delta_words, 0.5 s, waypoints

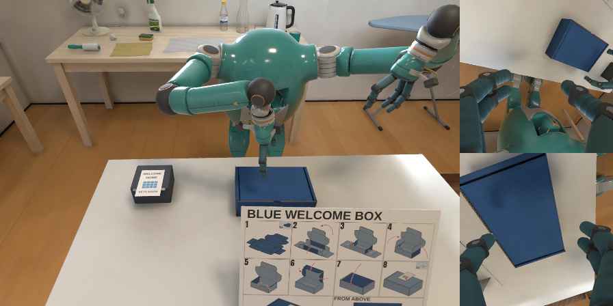R 120 563 657, 17 98 11, 23 -14 96, 110, tips 0 -64 146, 12 63 147, -12 63 147. L 428 404 702, -31 95 2, -89 -28 -37, 64, tips 0 41 145, 12 -40 146, -12 -41 146. Base. Camera 734, 1 64 77, 100 -1 0

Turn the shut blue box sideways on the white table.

R right 8 down 7 near 19 tipnear 8 ccw 15 tipleft 8 open 1t500500500i500500500m500500500 L tipaway 0 open 1t500500500i500500500m500500500 B500500500
